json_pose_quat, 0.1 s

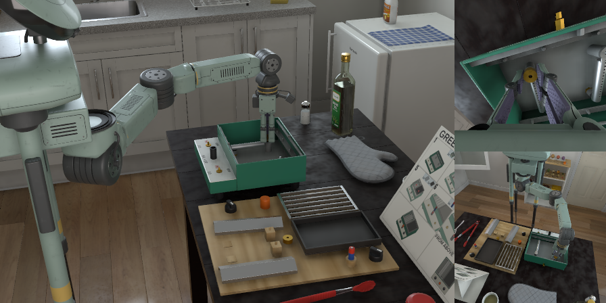R 803 335 92, -1 -1 -100, -38 -92 1, 23. Base. Camera 150 -1312 939, 27 85 -45, 95 -32 -4
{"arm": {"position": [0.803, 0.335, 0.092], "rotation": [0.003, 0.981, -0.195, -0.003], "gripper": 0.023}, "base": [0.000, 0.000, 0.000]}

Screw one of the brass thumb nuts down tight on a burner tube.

{"arm": {"position": [0.806, 0.335, 0.092], "rotation": [0.003, 0.901, -0.434, 0.002], "gripper": 0.000}}
